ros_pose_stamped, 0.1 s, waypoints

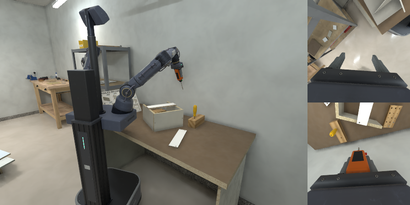R 492 -504 443, 31 -21 -93, 54 84 -1, 42. L 432 464 357, 12 8 -99, -93 -34 -13, 84. Base. Camera -944 -739 597, 91 31 -27, 32 -95 -1
right_pose: {position: {x: 0.4920, y: -0.5045, z: 0.4427}, orientation: {x: 0.277, y: 0.942, z: -0.060, w: 0.183}}
right_gripper: {position: 0.0418}
left_pose: {position: {x: 0.4323, y: 0.4636, z: 0.3571}, orientation: {x: -0.817, y: 0.572, z: -0.025, w: 0.065}}
left_gripper: {position: 0.0843}
base: {forward: 0.0000, left: 0.0000, turn_left: 0.000}

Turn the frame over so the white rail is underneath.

right_pose: {position: {x: 0.4915, y: -0.5043, z: 0.4437}, orientation: {x: 0.276, y: 0.942, z: -0.060, w: 0.183}}
right_gripper: {position: 0.0318}
left_pose: {position: {x: 0.4321, y: 0.4635, z: 0.3570}, orientation: {x: -0.820, y: 0.568, z: -0.026, w: 0.064}}
base: {forward: 0.0003, left: -0.0052, turn_left: -0.093}
